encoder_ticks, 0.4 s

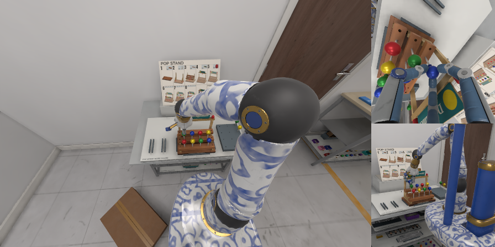R joints 13 9 38 127 -33 28 51, 471 126 179, 40 0 -91, 91 0 40, 21, tips 0 -19 146, 16 9 145, -16 8 145. Torso joints 518. Base. Camera 17 146 738, 64 -4 -77, -7 -100 0
2201,2147,2483,3496,1669,2363,2628,21,0,-19,146,16,9,145,-16,8,145,518,0,0,2048

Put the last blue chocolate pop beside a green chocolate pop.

2200,2147,2483,3495,1669,2364,2629,27,0,-22,146,18,10,146,-19,10,145,518,0,0,2048
